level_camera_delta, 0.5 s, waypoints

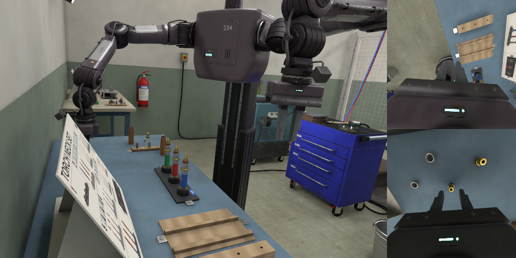R -384 368 931, 0 100 0, -38 0 93, 38. L 227 148 571, 0 100 0, -100 0 -3, 20. Base. Camera 434, 2 25 97, 100 -8 0

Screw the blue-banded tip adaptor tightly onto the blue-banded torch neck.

R501549499500500500500 L500500500 B500500500
